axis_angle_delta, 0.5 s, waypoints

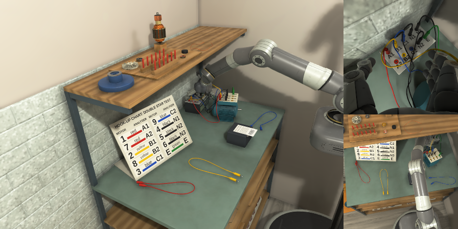R 871 -245 131, 47 -39 -79, -64 -77 -1, 136, tips 0 -81 176, 30 79 179, 0 79 178, -30 78 178. Base. Camera 160 1200 910, 47 -73 -49, -86 -51 -6

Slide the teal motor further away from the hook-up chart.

position: -2.8 11.9 3.0; rotation: -0.65 -0.73 -0.18 10.7; gripper: 13.6; thumb: 0.0 0.0 0.0; index: 0.0 0.0 0.0; middle: 0.0 0.0 0.0; ring: 0.0 0.0 0.0
base: 0.0 0.0 0.0
